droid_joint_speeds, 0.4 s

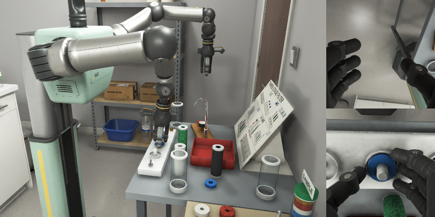R joints 102 5 -114 113 -62 7 100, 363 26 907, -9 1 -100, -10 99 2, 42, tips 0 -28 145, 23 22 146, 0 32 148, -23 23 146. L joints 139 55 -147 75 -83 29 -165, 523 549 1103, 1 -1 -100, 11 -99 1, 52, tips 0 36 145, 23 -33 147, 0 -34 146, -23 -34 146. Torso joints 764. Base. Camera 572 -973 1429, -18 92 -34, 98 19 0

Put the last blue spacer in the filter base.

[0.17, 0.07, 0.18, 0.11, -0.11, 0.18, 0.07, 0.54, 0.000, -0.014, 0.002, 0.000, 0.024, 0.000, 0.000, 0.008, -0.002, 0.000, 0.022, 0.003, 0.00, 0.00, 0.00, 0.01, 0.00, 0.00, 0.00, 0.59, 0.000, 0.000, 0.000, 0.000, 0.000, 0.000, 0.000, 0.000, 0.000, 0.000, 0.000, 0.000, 0.000, 0.000, 0.000, 0.000]
